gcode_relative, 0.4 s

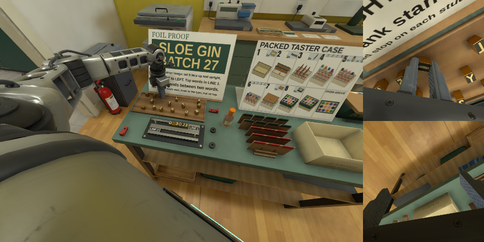R 286 -339 256, 0 0 -100, 0 100 0, 110. L 485 396 28, 0 0 -100, -38 -92 0, 17. Base. Head 31 52. Camera 104 39 454, 53 32 -79, 52 -85 0

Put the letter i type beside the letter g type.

T2 G91 G1 X-19.6 Y-17.9 Z40.0 A0.0 B0.0 C-6.3 S14.5
